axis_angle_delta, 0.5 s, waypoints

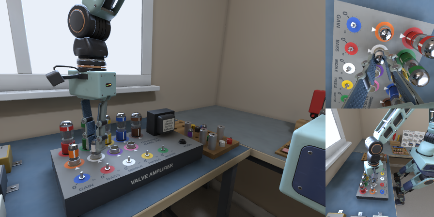R 471 269 99, 0 1 -100, 88 48 0, 19. Base. Camera 51 382 297, 76 -60 -24, -61 -79 5

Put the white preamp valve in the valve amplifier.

position: 0.0 0.0 0.2; rotation: -0.03 -0.04 -1.00 0.5; gripper: 3.2
base: 0.0 0.0 0.0
